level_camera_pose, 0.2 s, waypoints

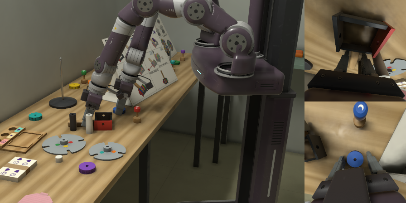R -117 626 1529, -28 96 -1, -2 0 100, 68. L -228 622 1386, -33 94 -3, 8 0 -100, 37. Base. Camera 643, 1 36 93, 100 -2 0
R471657632472596499498500600068 L443655596467594497508500400037 B500500500

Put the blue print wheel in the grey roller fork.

R471657632472596499499501600045 L443656596467594497509500400037
